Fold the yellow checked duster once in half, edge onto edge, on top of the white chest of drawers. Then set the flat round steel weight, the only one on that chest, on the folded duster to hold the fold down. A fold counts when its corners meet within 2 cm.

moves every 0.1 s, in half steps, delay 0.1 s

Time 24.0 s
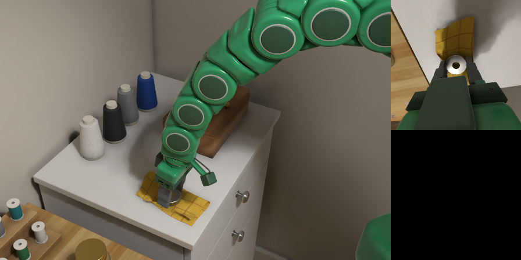C539 R492714449485599509550500586047e538592430

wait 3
R500500500
hold
hold
R500500500500500500513
R500502500
hold
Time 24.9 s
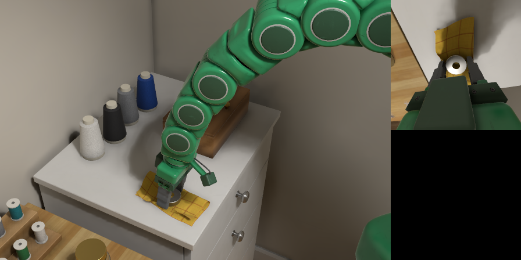C539 R492714449485599509550500586060e538592430

hold
hold
R501484499
R501462499500500500534
R504444499
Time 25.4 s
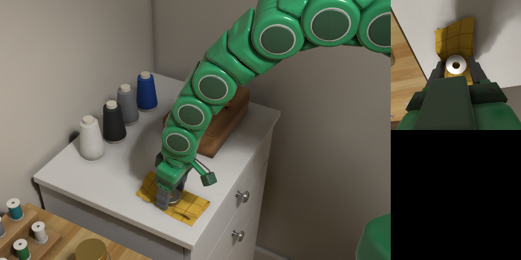C539 R492712449485598509550500586060e539589430

R513434496
R521422493
R527416491e551436490
R527428491e545446492
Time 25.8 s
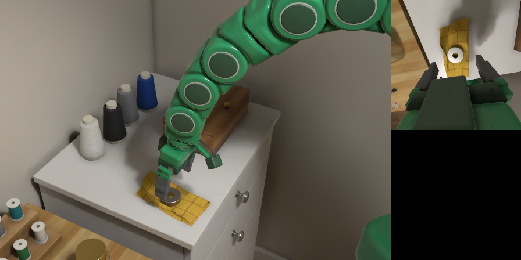C539 R495696448485598509550500586094e549576428

R521448493
R513472496
hold
hold
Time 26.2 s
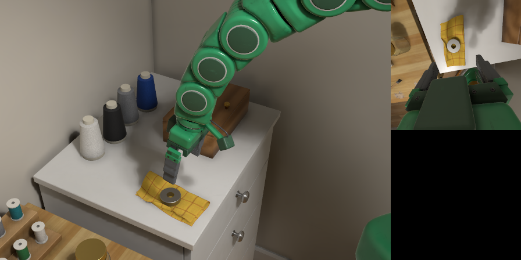C539 R499687447485598509550500587094e554571426

R500500500
hold
hold
hold
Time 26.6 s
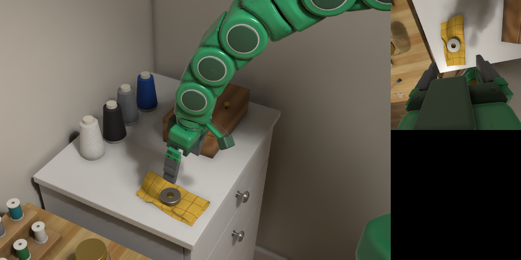C539 R499687447485599509550500586094e553571426

hold
hold
hold
hold
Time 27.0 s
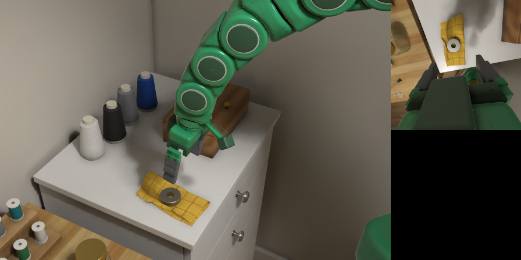C539 R499687447485599509550500586094e553571426

done
